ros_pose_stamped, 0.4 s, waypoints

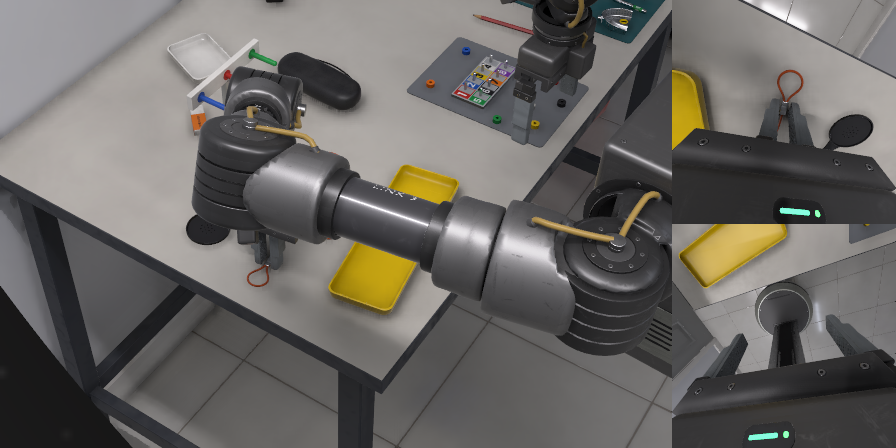R 308 -73 256, 0 0 -100, 0 -100 0, 110. L 573 175 13, 0 0 -100, 98 21 0, 15. Camera -149 954 1187, 42 -55 -72, -79 -61 0
right_pose: {position: {x: 0.3079, y: -0.0734, z: 0.2560}, orientation: {x: -1.000, y: 0.000, z: 0.000, w: 0.001}}
right_gripper: {position: 0.1100}
left_pose: {position: {x: 0.5726, y: 0.1749, z: 0.0129}, orientation: {x: 0.628, y: 0.779, z: -0.001, w: 0.001}}
left_gripper: {position: 0.0145}

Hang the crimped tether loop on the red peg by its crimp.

right_pose: {position: {x: 0.3076, y: -0.0737, z: 0.2561}, orientation: {x: -1.000, y: 0.000, z: 0.000, w: 0.001}}
left_pose: {position: {x: 0.5726, y: 0.1744, z: 0.0166}, orientation: {x: 0.631, y: 0.776, z: 0.004, w: 0.001}}
left_gripper: {position: 0.0000}
